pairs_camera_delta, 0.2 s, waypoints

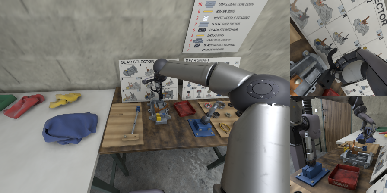R 83 -34 590, 19 81 56, -8 -55 83, 2, tips 14 35 103, 18 50 103, 3 50 106, -11 58 102. Base. Camera 518, 0 -75 -67

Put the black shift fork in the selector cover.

position x=+10 y=+34 z=+41 rotation rx=-0.1 ry=-0.5 rz=-1.3 grip=-2 thumb thumb_x=+1 thumb_y=+13 thumb_z=-6 index index_x=+0 index_y=-7 index_z=-3 middle middle_x=+0 middle_y=-6 middle_z=-3 ring ring_x=+0 ring_y=+0 ring_z=+0 | base forward=+0 left=+0 turn_left=+0.0
